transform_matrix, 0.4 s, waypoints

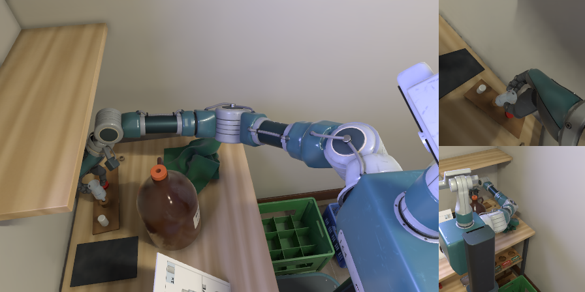R 689 -326 887, 1 0 -100, 95 32 1, 25, tips 15 25 124, 24 65 126, 6 66 125, -10 40 60, -21 39 54. Base. Camera 353 155 1620, -4 -63 -78, -100 9 -1
matrix: -0.320 0.947 0.009 0.689 0.947 0.320 0.000 -0.326 -0.003 0.008 -1.000 0.887; gripper: 0.025; thumb: 0.015 0.025 0.124; index: 0.024 0.065 0.126; middle: 0.006 0.066 0.125; ring: -0.010 0.040 0.060; little: -0.021 0.039 0.054
base: 0.000 0.000 0.000

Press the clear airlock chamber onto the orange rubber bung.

matrix: -0.328 0.945 0.010 0.625 0.945 0.328 0.008 -0.312 0.004 0.012 -1.000 0.946; gripper: 0.011; thumb: 0.017 0.050 0.116; index: 0.022 0.051 0.121; middle: 0.006 0.056 0.121; ring: -0.010 0.041 0.057; little: -0.021 0.041 0.052
